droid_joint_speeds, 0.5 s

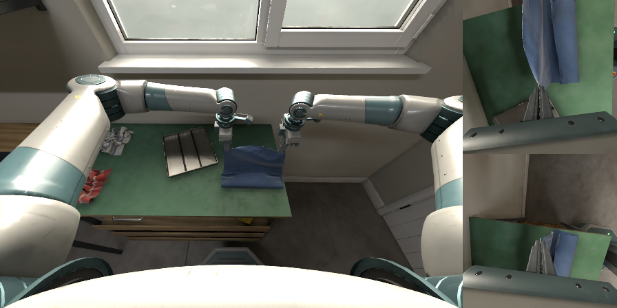R joints 86 45 -100 110 -102 77 -21, 588 -231 129, 9 0 -100, -100 3 -9, 2. L joints 87 18 -100 99 80 -79 -9, 596 20 137, 9 0 -100, -100 2 -9, 2. Torso joints 770. Base. Head 0 52. Camera 132 -1 688, 61 0 -79, 0 -100 0

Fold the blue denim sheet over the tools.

[0.02, 0.11, -0.03, 0.40, -0.04, 0.06, 0.29, 1.00, 0.02, 0.06, 0.00, 0.41, -0.01, -0.06, 0.35, 1.00, 0.004, 0.000, 0.000, 0.000, 0.00, 0.00]
